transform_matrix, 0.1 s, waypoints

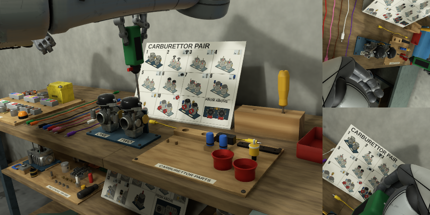R 622 -18 1135, 0 0 -100, 100 0 0, 35, tips 14 22 134, 25 74 135, 7 74 135, -11 47 60. L 577 361 1159, -58 -80 18, -27 39 88, 22, tips 15 -31 134, 25 -69 136, 6 -70 135, -11 -70 131. Base. Camera -33 -636 1204, 74 60 -30, 61 -79 -8
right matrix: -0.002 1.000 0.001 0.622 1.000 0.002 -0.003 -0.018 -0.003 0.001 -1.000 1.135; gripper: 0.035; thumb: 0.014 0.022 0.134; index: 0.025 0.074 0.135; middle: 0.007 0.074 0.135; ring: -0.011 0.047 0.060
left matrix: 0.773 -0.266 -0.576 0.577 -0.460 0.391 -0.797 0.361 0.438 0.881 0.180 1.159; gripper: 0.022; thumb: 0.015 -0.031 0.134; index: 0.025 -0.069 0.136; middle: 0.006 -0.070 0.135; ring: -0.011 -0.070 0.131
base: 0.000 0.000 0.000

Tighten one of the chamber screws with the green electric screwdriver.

right matrix: -0.002 1.000 -0.001 0.621 1.000 0.002 -0.002 -0.017 -0.002 -0.001 -1.000 1.137; gripper: 0.021; thumb: 0.020 0.071 0.113; index: 0.023 0.048 0.126; middle: 0.006 0.050 0.124
left matrix: 0.767 -0.271 -0.582 0.576 -0.467 0.387 -0.795 0.361 0.440 0.882 0.170 1.159; thumb: 0.015 -0.032 0.135; ring: -0.011 -0.071 0.131
base: 0.000 -0.001 0.001
